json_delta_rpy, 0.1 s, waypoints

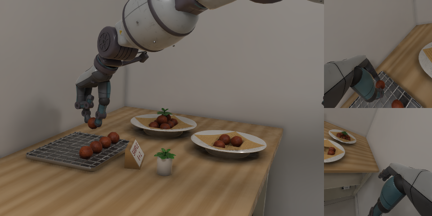R 505 63 141, 0 0 -100, 100 0 0, 119, tips 21 -14 152, 30 130 154, 6 130 155. L 817 756 76, 0 1 -100, -94 -33 -1, 14, tips 21 -32 153, 23 -79 155, 9 -54 86. Base. Camera -319 1208 384, 84 -50 -22, -50 -86 6

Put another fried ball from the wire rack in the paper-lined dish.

{"right": {"position": {"x": -0.7, "y": -0.2, "z": 0.3}}, "left": {"position": {"x": -59.0, "y": -98.4, "z": 32.2}, "rotation": {"roll": 1.1, "pitch": -5.0, "yaw": -3.9}, "grip": 0.00, "thumb": {"thumb_x": 0.1, "thumb_y": -3.4, "thumb_z": -0.5}, "index": {"index_x": 0.0, "index_y": 3.3, "index_z": -0.7}, "middle": {"middle_x": -0.1, "middle_y": 0.1, "middle_z": -0.2}}, "base": {"forward": 0.2, "left": -0.3, "turn_left": 0.0}}
